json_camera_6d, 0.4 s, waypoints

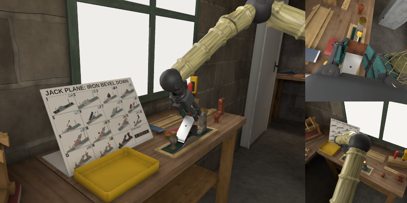R 170 52 981, 44 56 70, 76 18 -62, 49. Base. Camera 426, 3 -97 -26
{"arm": {"position": [0.170, 0.052, 0.981], "rotation": [0.474, -0.809, 0.347, 0.764, 0.182, -0.619], "gripper": 0.049}, "base": [0.000, 0.000, 0.000]}

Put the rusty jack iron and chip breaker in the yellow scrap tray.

{"arm": {"position": [0.156, -0.018, 0.948], "rotation": [0.504, -0.769, 0.392, 0.765, 0.188, -0.616], "gripper": 0.040}, "base": [0.000, 0.000, 0.000]}
